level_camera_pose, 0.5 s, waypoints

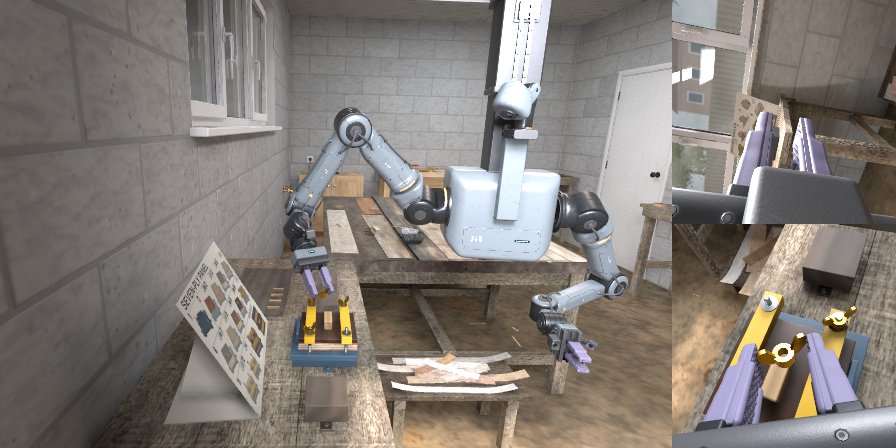R -28 429 995, 37 68 -63, -86 0 -50, 38. L 650 577 914, -14 1 -99, -1 100 1, 20. Base. Camera 597, 1 24 97, 100 -3 0
R493607499537568437414500450038 L663644479486501401499600501020 B500500500

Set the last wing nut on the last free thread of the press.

R508617481546547425415500447028
